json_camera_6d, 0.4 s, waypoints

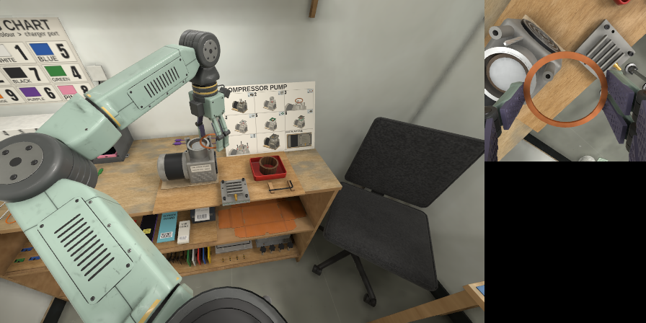R -95 -70 579, 0 74 67, 78 42 -46, 78. Base. Head -11 42. Camera 553, 0 -74 -67
{"arm": {"position": [-0.095, -0.070, 0.579], "rotation": [0.624, -0.523, 0.580, 0.781, 0.417, -0.465], "gripper": 0.078}, "base": [0.000, 0.000, 0.000], "head": [-0.198, 0.739]}

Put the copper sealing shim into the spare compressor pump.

{"arm": {"position": [-0.145, -0.092, 0.611], "rotation": [0.964, -0.179, 0.198, 0.267, 0.651, -0.711], "gripper": 0.069}, "base": [0.000, 0.000, 0.000], "head": [-0.197, 0.739]}
